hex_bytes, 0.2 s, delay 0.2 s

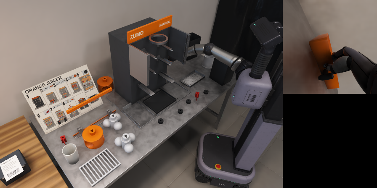R 181 1009 1574, 1 84 55, -61 -43 67, 0, tips 13 32 104, 17 43 105, 3 44 105, -11 48 102. Base. Camera 1775, 0 68 74, 100 0 0

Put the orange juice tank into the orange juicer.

7EC8197CA800800800FFF800800800800800800800800800800800800800800800
